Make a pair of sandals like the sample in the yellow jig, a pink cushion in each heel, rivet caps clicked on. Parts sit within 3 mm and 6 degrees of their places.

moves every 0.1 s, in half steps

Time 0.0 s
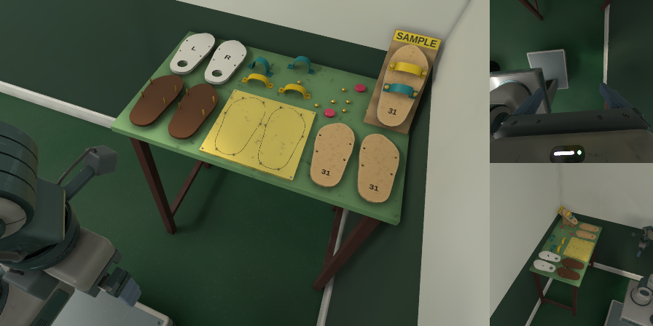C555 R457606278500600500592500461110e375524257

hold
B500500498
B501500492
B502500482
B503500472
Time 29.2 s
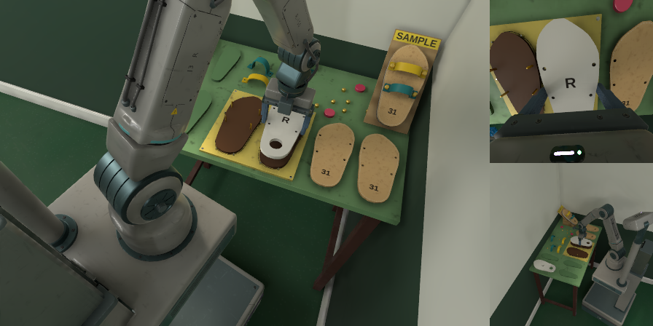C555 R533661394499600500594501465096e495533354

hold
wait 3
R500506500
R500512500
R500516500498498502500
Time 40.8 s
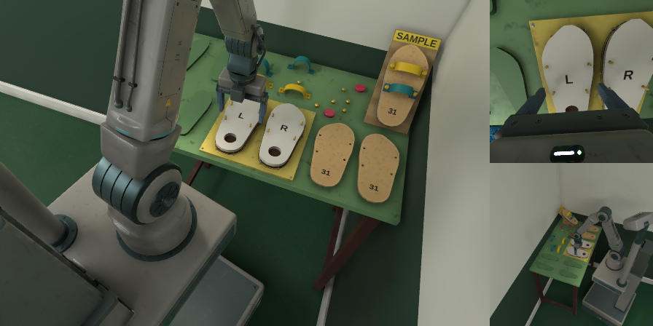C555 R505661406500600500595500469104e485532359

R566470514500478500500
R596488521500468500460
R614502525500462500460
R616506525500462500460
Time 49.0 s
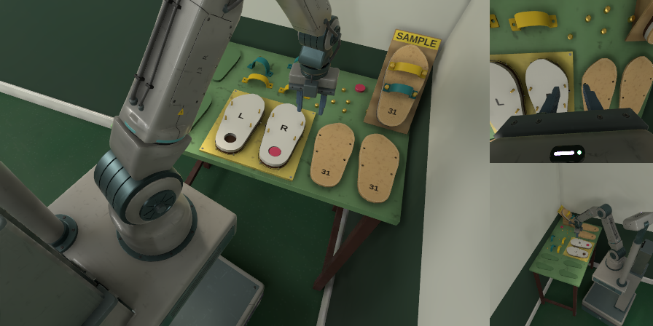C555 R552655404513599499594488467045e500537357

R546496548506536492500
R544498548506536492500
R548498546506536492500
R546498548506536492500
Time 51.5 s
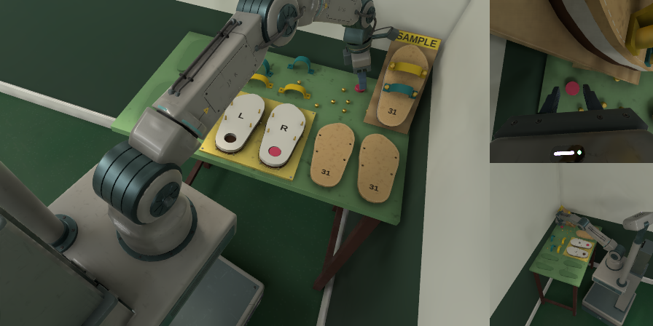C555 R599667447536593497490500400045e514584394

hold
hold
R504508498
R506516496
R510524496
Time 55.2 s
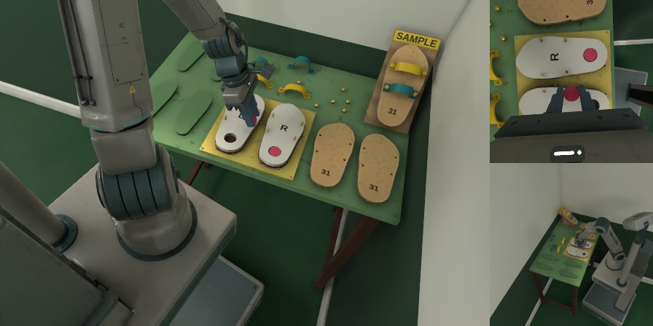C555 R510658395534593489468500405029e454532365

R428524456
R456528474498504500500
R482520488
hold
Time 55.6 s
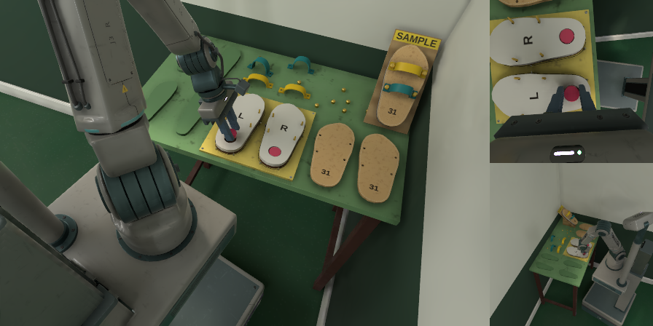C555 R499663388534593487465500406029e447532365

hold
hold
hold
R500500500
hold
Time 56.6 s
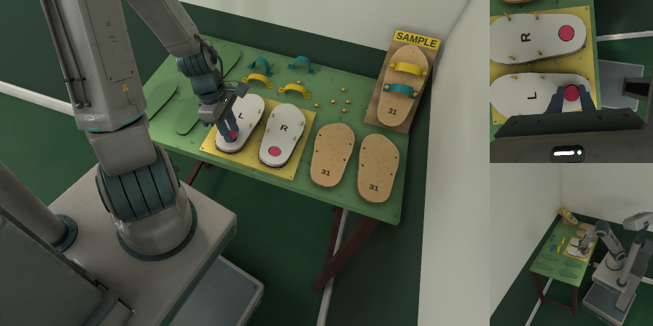C555 R499665389534593487465500406029e447534367

R500508500
hold
hold
hold
R500500500500500500510
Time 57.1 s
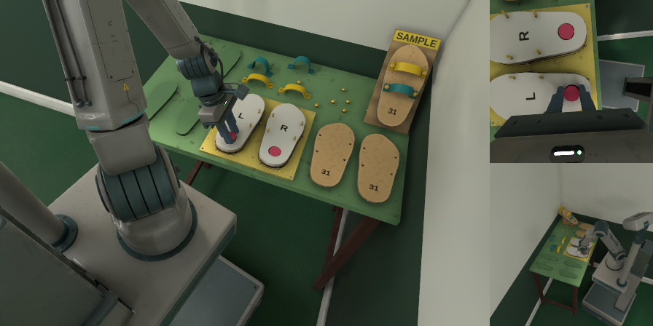C555 R499666389534593487465500406029e447534368

hold
hold
hold
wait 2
R502482500500496502500
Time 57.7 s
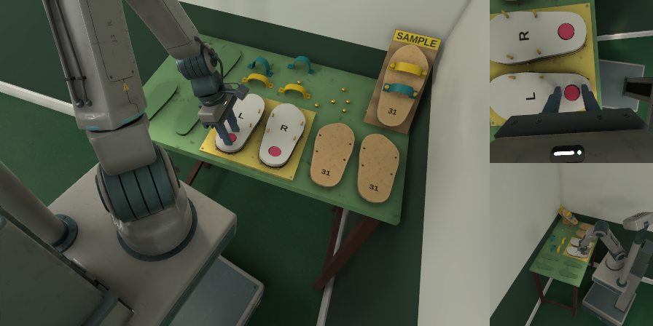C555 R499666389534593487465500406039e447534368

R506462498498492504500
R528450494496482506500
R550450490494472510540
R570460486492466512540
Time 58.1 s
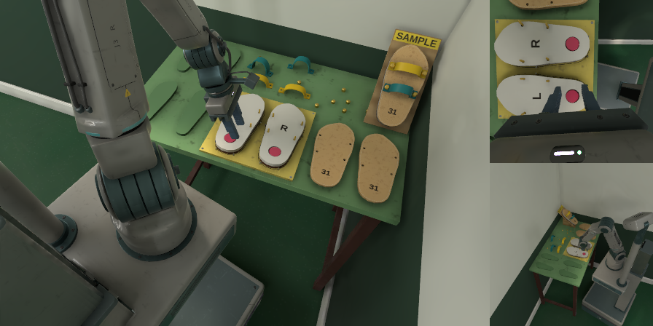C555 R504657388531594489477496403048e454528357

R578472482492464512540
R582482484492464512528
R584488484492464512500
R586492484494464510500
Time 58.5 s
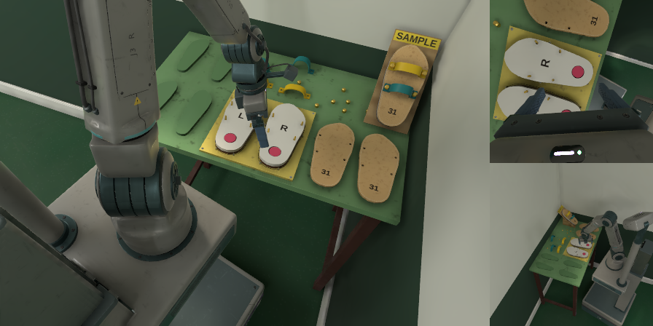C555 R519653385526596490500490400106e466527353

R584496482494462510500
R584500482494462510500
R584502482496462510500
R584504482496464510500
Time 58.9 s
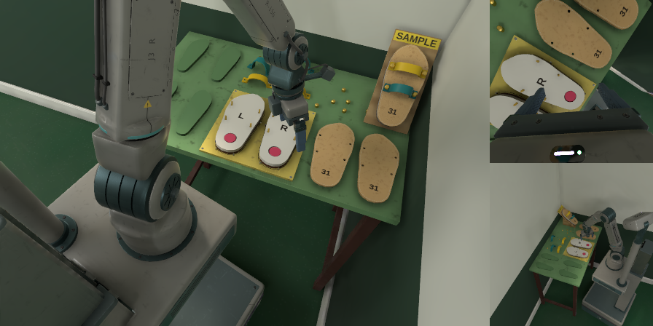C555 R538653381519598493530487405106e478528354

R584504482496464510500
R584506482496462510500
R584508482498462510500
R584510482498462510500
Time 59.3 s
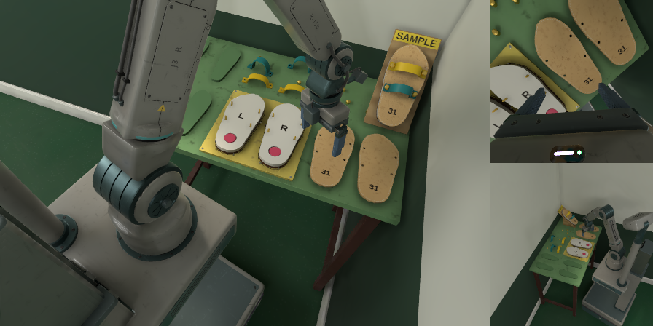C555 R556654377513599495554488417106e492532354

R584512484498462510500
R584514484500462508500
R584514482500462508500
R582518482500462508500
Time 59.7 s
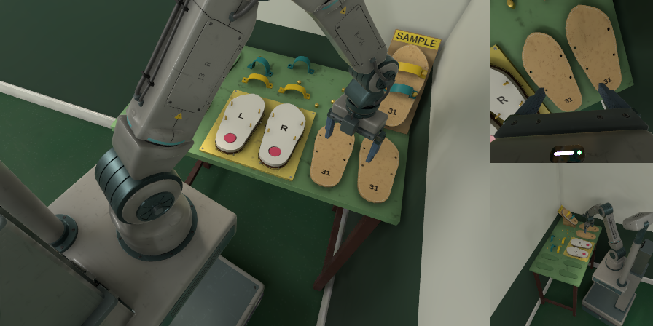C555 R573657373508600497575492435106e507539352

R582522484502462508500
R580528484502464508500
R574530484502466508500
R552532490502472506500
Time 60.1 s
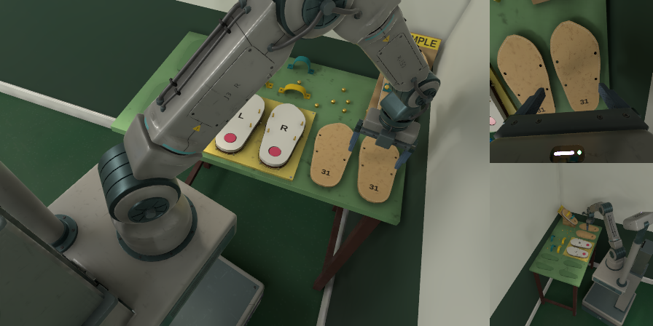C555 R590662370502600499590498456106e522549349

R530530494502480504500
R512520498
R504508500500496500500
hold
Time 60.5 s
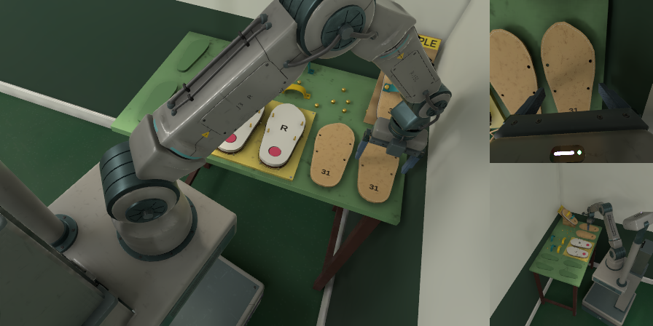C555 R594667369499600500594501465106e528553348

hold
hold
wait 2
R500506498
R500516498
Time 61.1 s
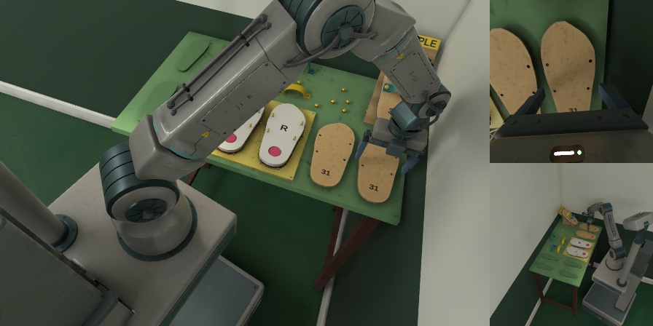C555 R594667369500600500594500465106e528553348

R500526498
R500528500
R498518500
hold
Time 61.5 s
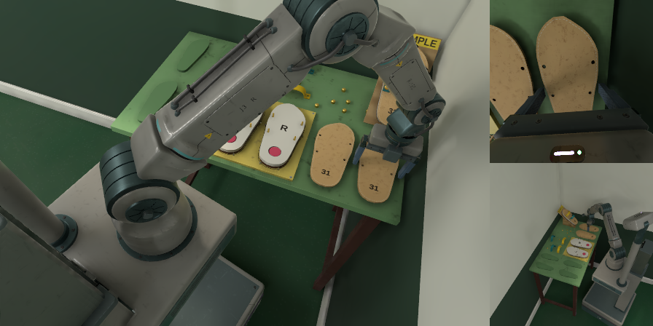C555 R594672369500600500594500465106e529556349

R500500500
R500500500500500498481
hold
hold
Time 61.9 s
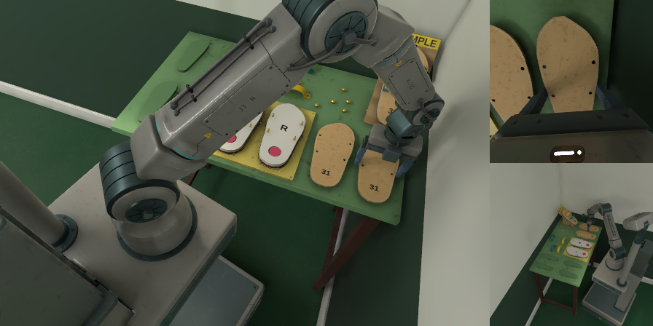C555 R594672369500600500594500465095e529556349

hold
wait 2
R492484502
R480472508
R448464522
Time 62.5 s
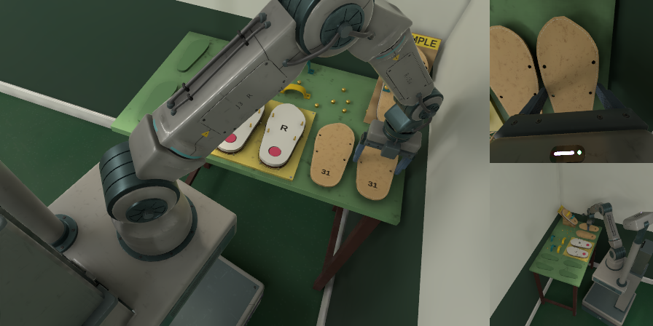C555 R591668370501600500594499465095e527553349

R416468534
R396472541
R392476543
R394480543
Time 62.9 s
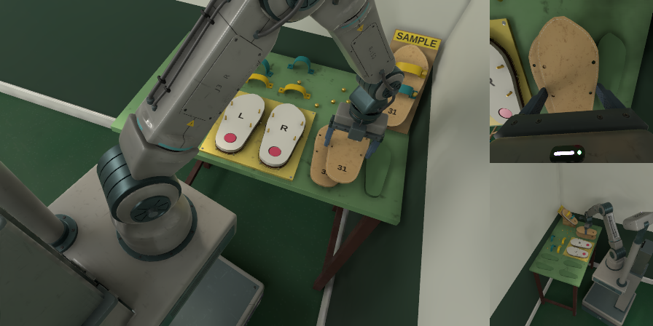C555 R570663378501600500594499465095e514543351

R392484543
R392486543
R392488543
R392492543
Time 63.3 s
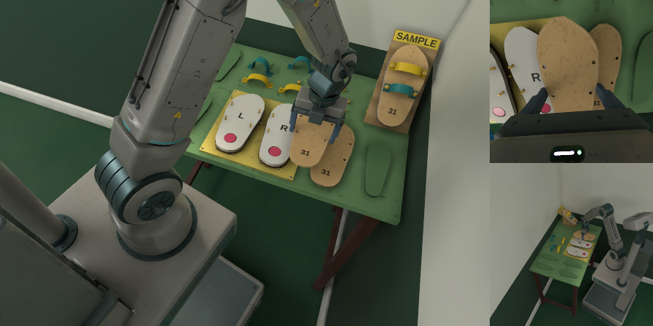C555 R548660387501600500594499465095e501536353

R396496541
R420506532
R448512520
R476510510
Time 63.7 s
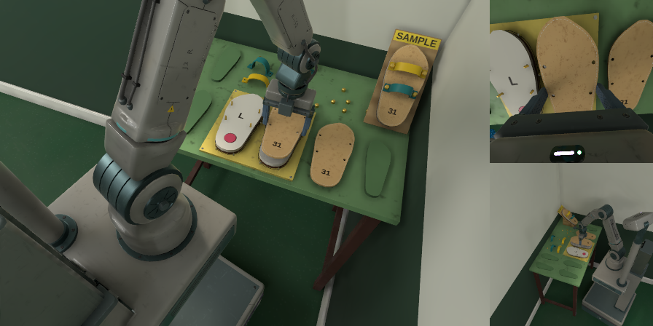C555 R533661393501600500594499465095e493533356

R492504504
R500500500500498500500
hold
hold
hold
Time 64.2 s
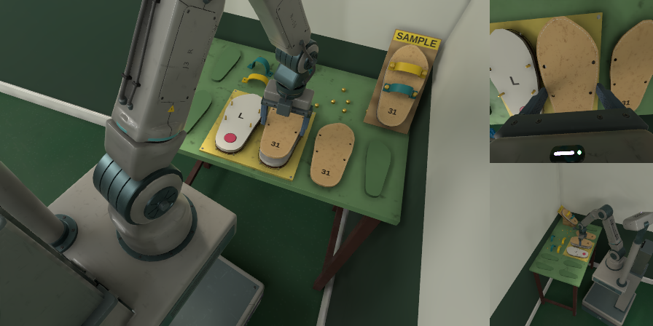C555 R532661394501600500594499466095e493533356

hold
R502506500
R502512498498500502500
R502516498
R500518500
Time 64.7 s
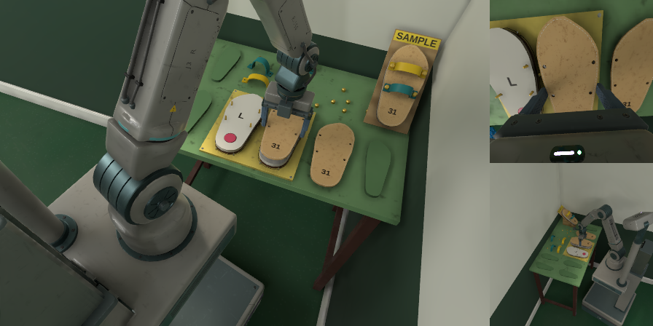C555 R533664393500600499594500466095e494534357

R500520500
R500520500
hold
R500504500
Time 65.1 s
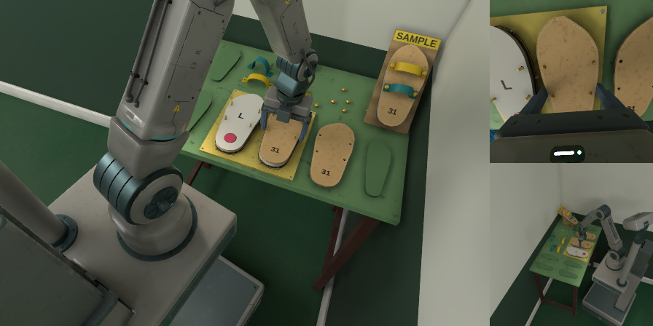C555 R533667393500600499594500466095e496536359

hold
hold
R500500500500500500510
R500500500500500500509
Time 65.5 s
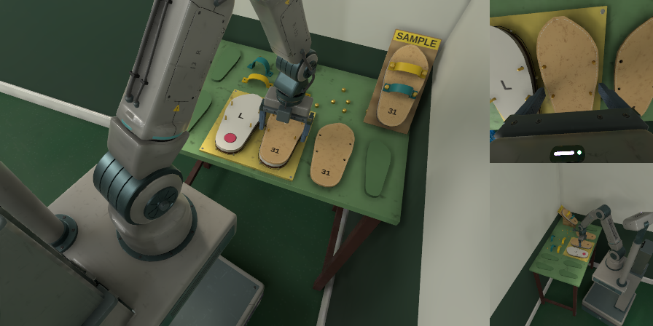C555 R533667393500600499594500466105e496536359

hold
hold
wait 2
R500478500
R506456496
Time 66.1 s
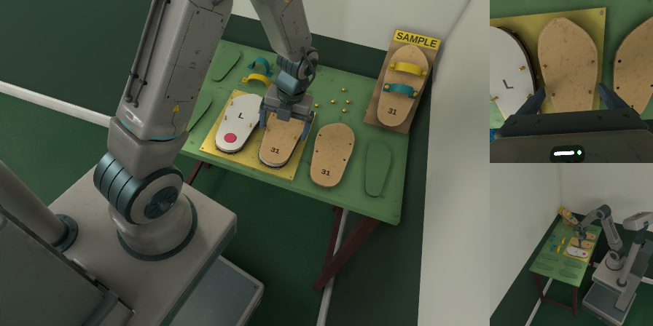C555 R533664394500600499594500466104e495536359

R532438486
R562440474
R590468465502500500500
R600502457
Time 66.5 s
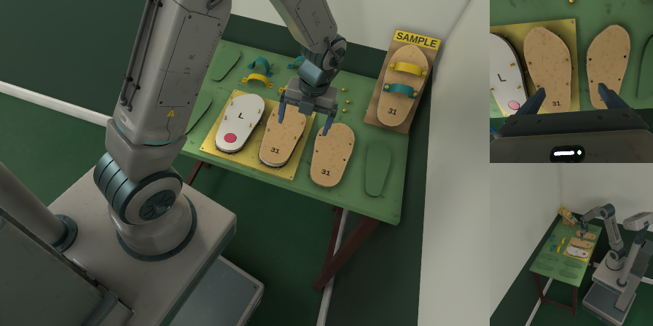C555 R546655388500600500594500466104e495533352

R604532455
R596544459
R570548470
R542540482
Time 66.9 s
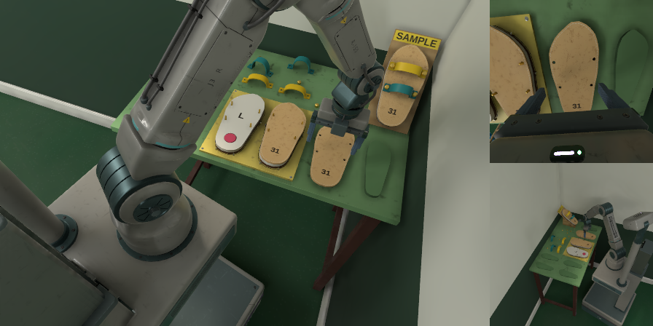C555 R564664380499600500594501466104e509540352

R518524492
hold
hold
hold
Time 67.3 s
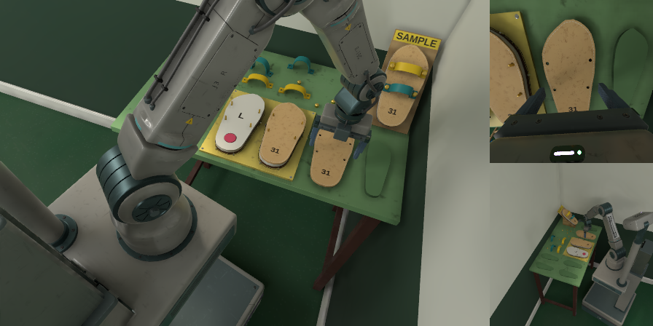C555 R565666379500600500594500466104e512542352

hold
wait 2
R500508502500502500500
R500516502
R500526500
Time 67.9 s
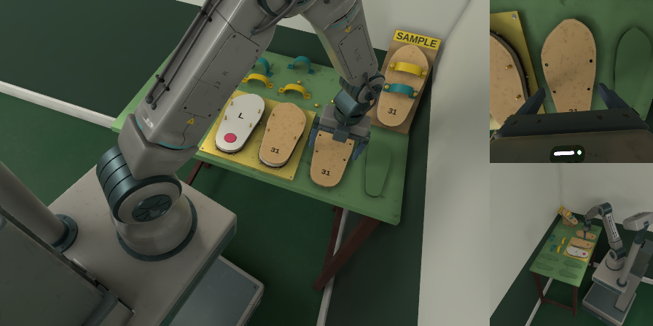C555 R565668380500600500594500465104e513543353

R500528500
R500520500
hold
hold
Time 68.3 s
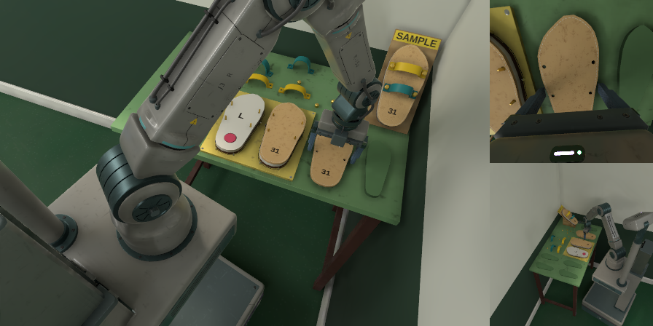C555 R565672380500600500594500465104e515545354

R500498500500500500483
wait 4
R500500500500500500490
hold
hold
R498482500
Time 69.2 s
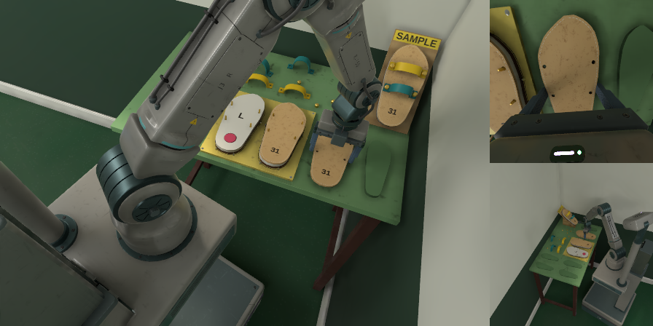C555 R565672380500600500594500465095e515545354

R492462502
R470444512
R444440522
R420448532
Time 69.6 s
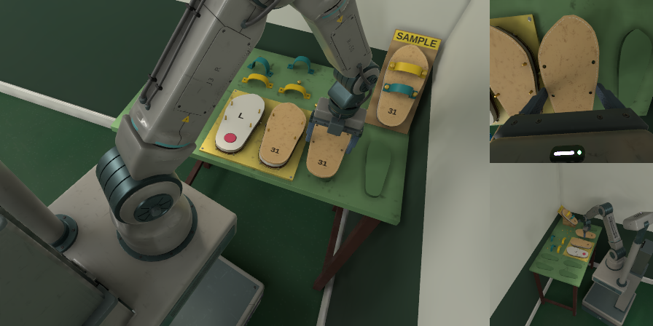C555 R559662382500600500594500465095e507539352

R408462535
R402478539
R400488539
R400494539
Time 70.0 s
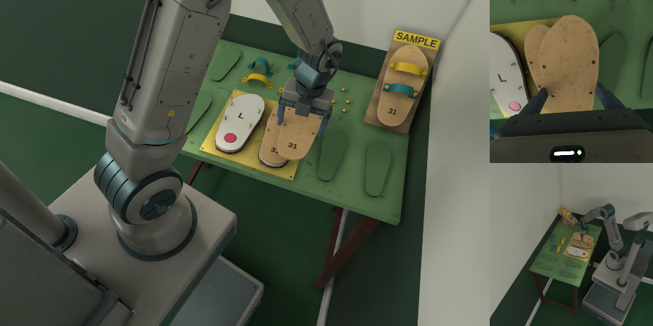C555 R540656390500600500594500465095e494532352

R400498537
R400502539
R400508539
R402512537
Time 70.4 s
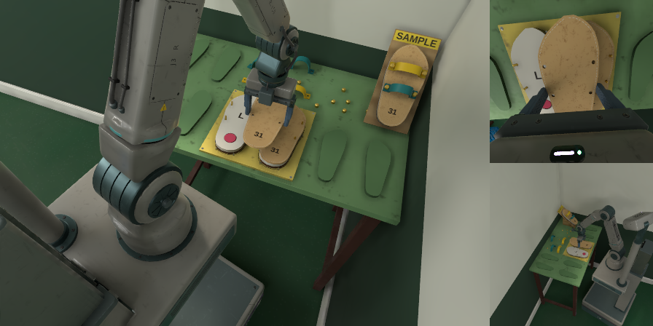C555 R519657398500600500594500465095e484530354

R408518535
R432522528
R458522518500498500500
R482514506
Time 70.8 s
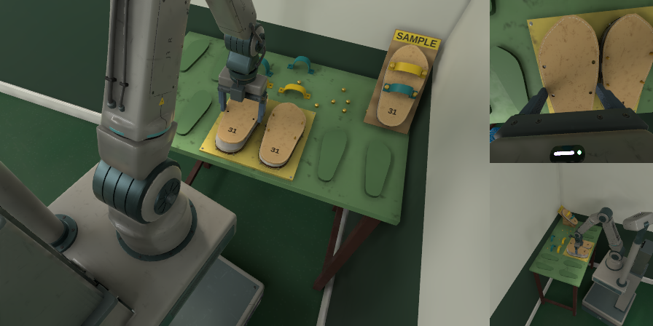C555 R504661404500600499594500465095e480531359

R494504502
hold
hold
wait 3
R500506500500500502500
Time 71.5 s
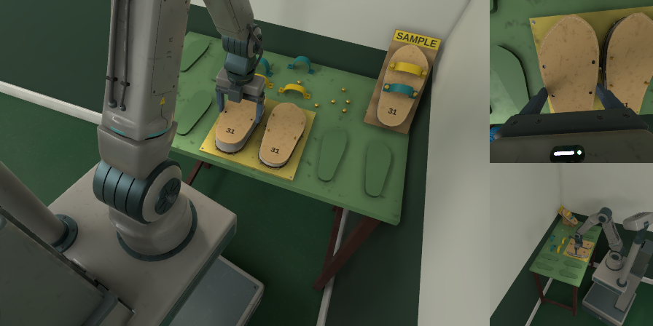C555 R503661404500600500594500466095e480531359

R498512502
R500516502
R500518500
R500520498
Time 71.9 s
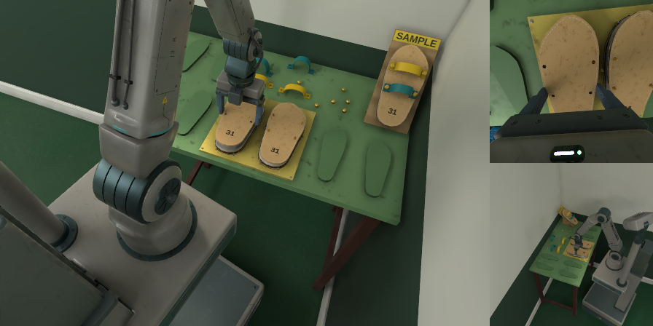C555 R503664405499600500594501466095e482532361

R500520500
R500512500
hold
hold
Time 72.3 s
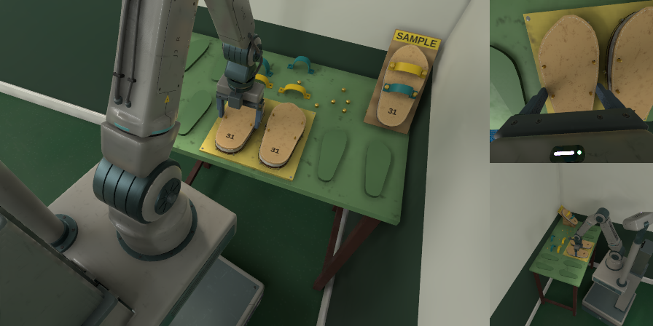C555 R503667404499600500594501466095e483533363

R500500500500500500510
R500500500500500500509
hold
hold
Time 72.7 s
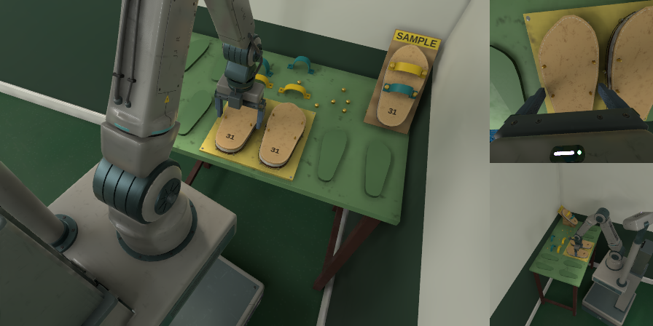C555 R503667404499600500594501466104e483533363

hold
hold
R500482500500498500500
R500464504500492500500
R504450516500480500500
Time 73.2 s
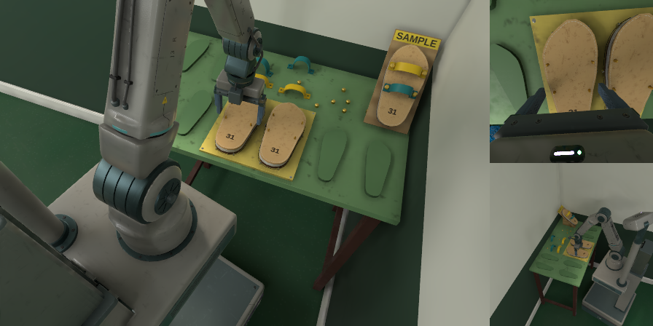C555 R503662405499600500595501470104e481532361

R510450532500468500500
R514456548500462500500
R516466558500460500460
R516478564500460500460
